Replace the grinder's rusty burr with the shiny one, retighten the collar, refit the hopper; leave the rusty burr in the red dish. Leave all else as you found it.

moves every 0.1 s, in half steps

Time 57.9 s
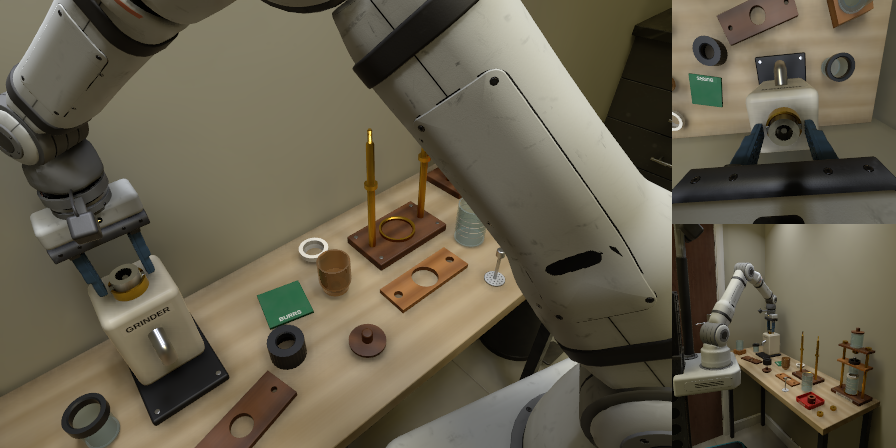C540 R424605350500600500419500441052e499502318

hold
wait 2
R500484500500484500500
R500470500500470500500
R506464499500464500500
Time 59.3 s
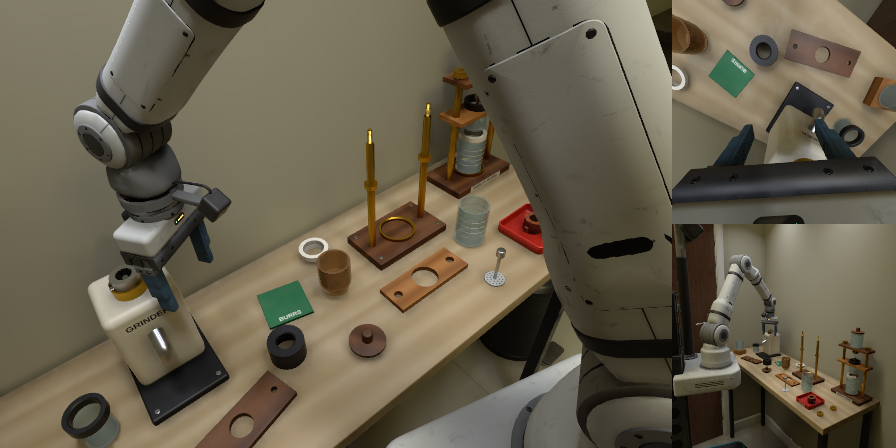C540 R445607349499600500470499405078e512493316

R570552497500464500500
R568554498500464500500
R566556499502464499500
R562560499502464499500
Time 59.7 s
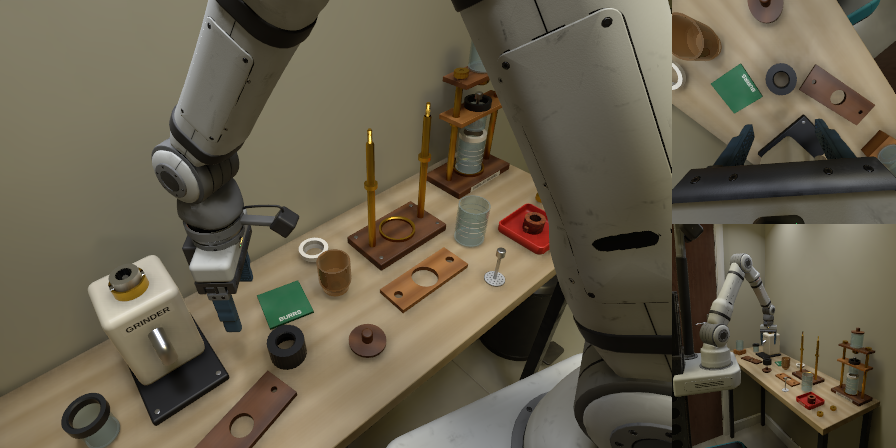C540 R460619349499600500497500400078e515492317

R556562497499464498500
R544558499499464498500
R531550500500464500500
R517540498500464500500
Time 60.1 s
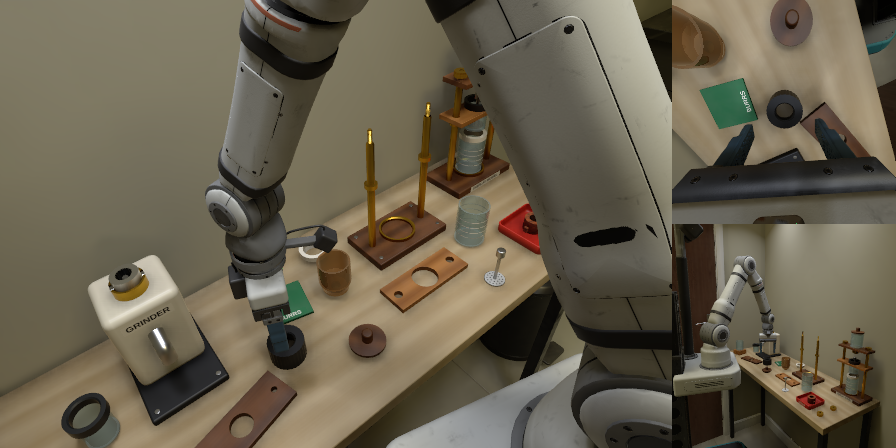C540 R471633349500600499527500404078e512495322

R508526498502466499500
R503514501502480499500
hold
R500498500500500500500
